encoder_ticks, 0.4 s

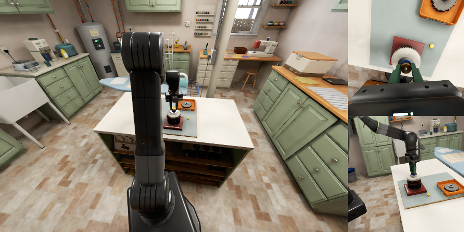R joints 22 35 80 0 65 168, 513 -251 164, 0 0 -100, -16 -99 0, 28. Torso joints 481. Camera -90 -30 669, 70 -26 -67, -35 -94 0
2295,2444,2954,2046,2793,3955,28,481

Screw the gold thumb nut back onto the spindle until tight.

2294,2444,2953,2046,2794,3955,39,481
